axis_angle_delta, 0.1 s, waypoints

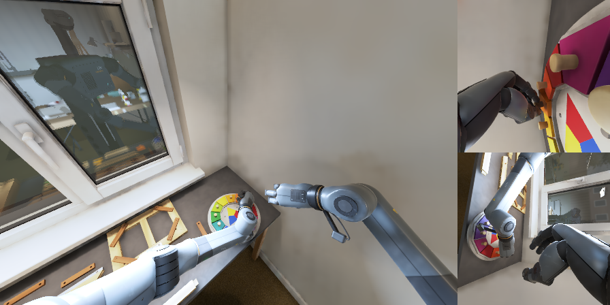R 457 -182 309, 64 -6 -76, 10 99 1, 43, tips 17 17 123, 26 77 125, 6 77 124, -13 41 66. L 627 -57 52, 64 49 -59, -68 71 -15, 4, tips 17 -37 123, 25 -61 125, 6 -55 124, -14 -43 58. Base. Camera 136 0 770, 78 1 -63, 1 -100 0

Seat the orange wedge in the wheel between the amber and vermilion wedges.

right position: -0.1 -0.1 0.0; rotation: -0.56 -0.02 0.83 0.8; gripper: 4.2; thumb: -0.1 0.0 0.0; index: 0.0 0.0 0.0; ring: 0.0 0.0 0.0
left position: -0.1 0.1 -0.1; rotation: 0.73 -0.65 0.19 0.1; gripper: 0.0; thumb: 0.1 -0.3 -0.1; index: 0.0 0.4 -0.2; middle: 0.0 0.0 0.0; ring: 0.0 0.1 0.1
base: 0.0 0.0 0.0
